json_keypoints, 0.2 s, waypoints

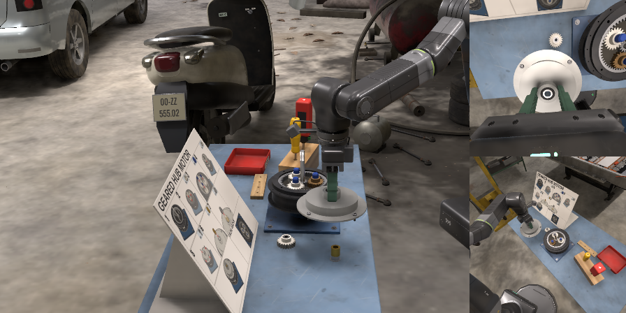R 603 104 162, 0 0 -100, -39 -92 0, 39. Base. Camera 1152 1338 806, -24 -89 -38, -96 27 -4
{"arm": {"points": [603.1, 104.3, 282.0, 614.5, 131.5, 161.9, 591.2, 76.7, 162.1]}, "base": [0.0, 0.0, 0.000]}

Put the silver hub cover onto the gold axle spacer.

{"arm": {"points": [603.0, 117.2, 258.6, 607.0, 126.8, 138.6, 598.8, 107.7, 138.6]}, "base": [-0.2, 0.1, 0.000]}
